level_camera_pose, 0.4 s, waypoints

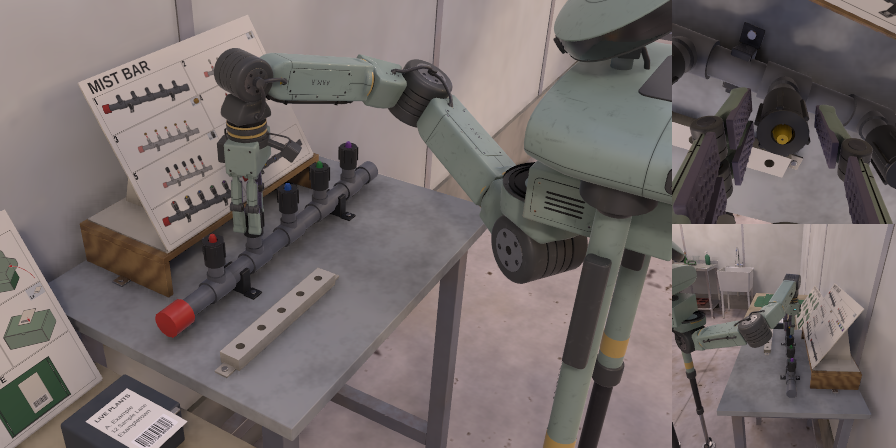R -139 676 1119, 0 100 0, 21 0 98, 46. Base. Camera 798, 0 53 85, 100 0 0
R465669530500600500521500598046 B500500500

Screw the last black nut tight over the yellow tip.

R465669530500600500510500600046
